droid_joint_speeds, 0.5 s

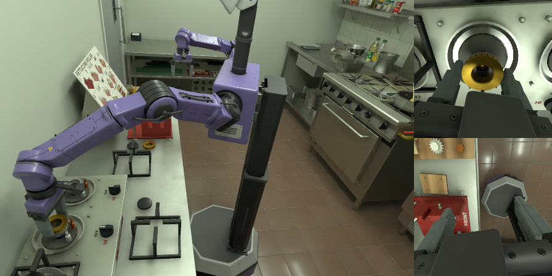R joints 155 84 42 124 60 125 -125, 387 -349 247, 0 0 -100, -87 -50 0, 94. L joints 133 45 -16 59 4 -73 -10, 478 651 125, 0 0 -100, 12 -99 0, 61. Torso joints 793. Base. Camera 8 1049 771, 11 -83 -55, -98 -19 9

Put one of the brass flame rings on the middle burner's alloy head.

[0.00, 0.00, 0.00, 0.00, 0.00, 0.00, 0.00, 0.00, -0.01, 0.00, 0.00, 0.00, 0.00, 0.00, 0.00, 0.19, 0.000, 0.000, 0.000, 0.000]
